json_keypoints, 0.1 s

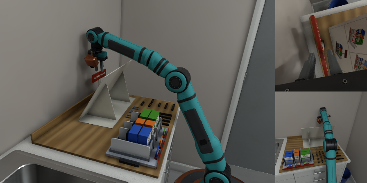R 802 -367 203, -6 -19 -98, -96 29 0, 28. Base. Camera 560 901 554, -1 -93 -36, -100 -1 6
{"arm": {"points": [809.5, -344.3, 320.2, 825.3, -373.6, 202.5, 779.6, -359.9, 202.6]}, "base": [0.0, 0.0, 0.000]}

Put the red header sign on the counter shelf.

{"arm": {"points": [808.9, -343.9, 295.6, 824.8, -373.2, 177.9, 779.1, -359.5, 178.0]}, "base": [0.1, 0.1, 0.000]}
